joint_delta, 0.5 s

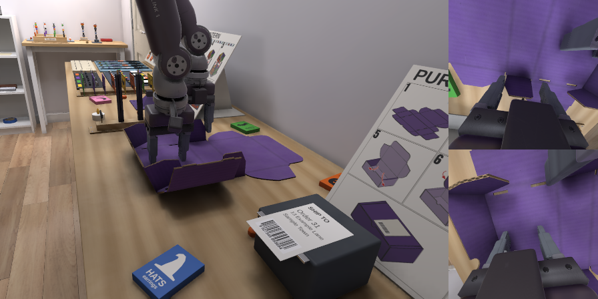R joints -24 56 20 83 30 19 -94, 442 23 17, 0 17 -99, 100 0 0, 59. L joints -9 61 15 68 0 36 -80, 539 118 41, -1 0 -100, -100 -1 1, 75. Torso joints 814. Base. Camera 267 -589 318, 42 81 -40, 90 -44 6

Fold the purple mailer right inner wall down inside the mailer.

R503516504485512501486501 L498477509524501493501500 T499 B500500500
